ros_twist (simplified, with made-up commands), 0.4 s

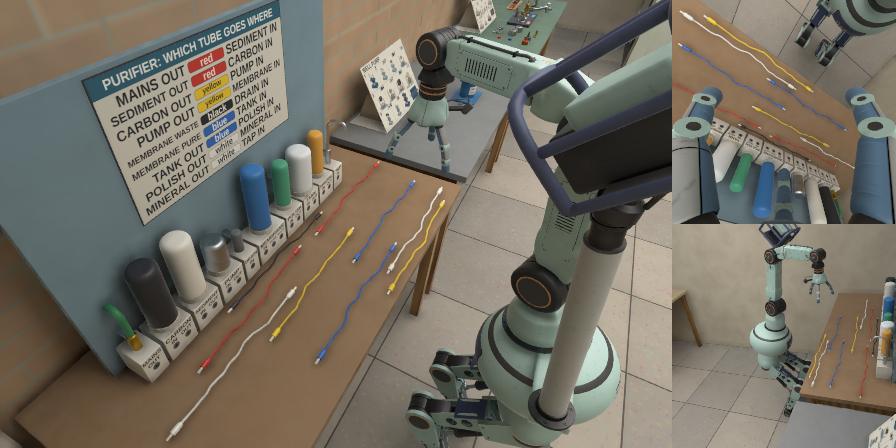R 322 -128 1201, 0 0 -100, 0 100 0, 142, tips 0 -82 147, 71 41 147, -71 41 147. Base. Camera 127 750 1766, 32 -66 -68, -90 -44 0

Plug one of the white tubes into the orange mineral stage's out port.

twist: {linear: {x: 0.000, y: 0.000, z: 0.000}, angular: {x: 0.00, y: 0.00, z: 0.00}}
gripper: {position: 0.142}
thumb: {thumb_x: 0.000, thumb_y: 0.000, thumb_z: 0.000}
index: {index_x: 0.000, index_y: 0.000, index_z: 0.000}
middle: {middle_x: 0.000, middle_y: 0.000, middle_z: 0.000}
cmd_vel: {linear: {x: 0.080, y: 0.099}, angular: {z: -0.147}}
